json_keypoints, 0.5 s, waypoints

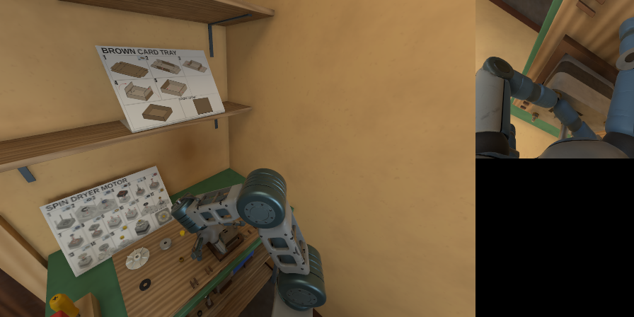R 443 27 99, 4 -40 -92, 99 10 0, 2, tips 0 -10 127, 106 0 151, 0 11 128, -107 0 151. Base. Camera 23 129 729, 80 -33 -50, -38 -93 0
{"arm": {"points": [437.8, 74.8, 208.6, 432.0, 25.6, 98.8, 453.5, 27.8, 98.8], "thumb": [0.0, -9.7, 127.0], "index": [106.3, 0.0, 151.3], "middle": [0.0, 11.0, 128.0], "ring": [-106.6, 0.0, 151.4]}, "base": [0.0, 0.0, 0.000]}

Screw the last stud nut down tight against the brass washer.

{"arm": {"points": [456.1, 71.9, 208.4, 431.6, 28.9, 98.6, 450.6, 22.7, 98.6], "thumb": [0.0, -4.7, 122.8], "index": [96.8, 0.0, 155.4], "middle": [0.0, 1.7, 119.4], "ring": [-99.4, 0.0, 155.5]}, "base": [0.1, 0.0, 0.001]}
